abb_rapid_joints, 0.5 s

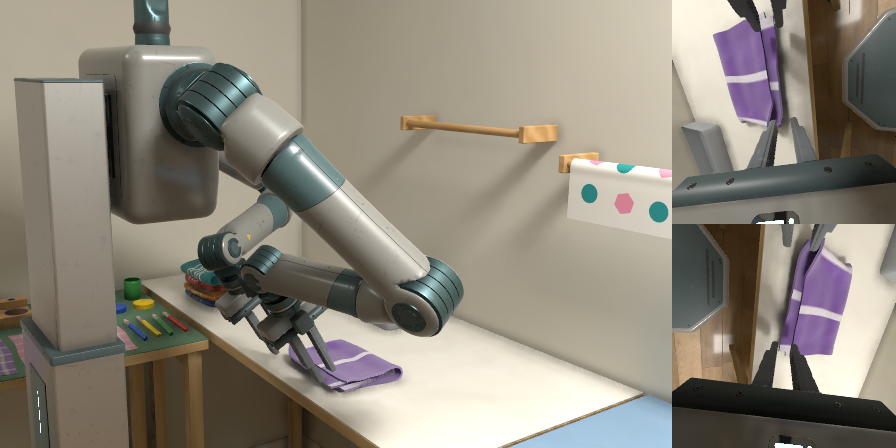R joints 41 35 -112 139 -1 -103 17, 324 -142 48, 49 0 -87, 87 0 49, 22. L joints 64 0 -136 131 23 -105 57, 319 26 54, 52 0 -85, -85 0 -52, 25. Torso joints 818. Base. Camera -433 -1321 631, 54 82 -20, 83 -55 1
T_ROB_R: MoveAbsJ [40.9,35.1,-111.6,139.1,-1.4,-102.7,17.0], vmax, fine, tool0;
T_ROB_R: g_MoveTo 22.5;
T_ROB_L: MoveAbsJ [64.0,0.4,-135.5,131.4,22.7,-105.4,56.8], vmax, fine, tool0;
T_ROB_L: g_MoveTo 25.3;
Set_torso [818.5];
Set_base [0.0,0.0,0.0];

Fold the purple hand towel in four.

T_ROB_R: MoveAbsJ [49.5,37.0,-101.3,138.5,30.2,-95.3,12.9], vmax, fine, tool0;
T_ROB_R: g_MoveTo 30.2;
T_ROB_L: MoveAbsJ [71.6,6.8,-126.3,132.7,38.2,-89.7,47.9], vmax, fine, tool0;
T_ROB_L: g_MoveTo 29.3;
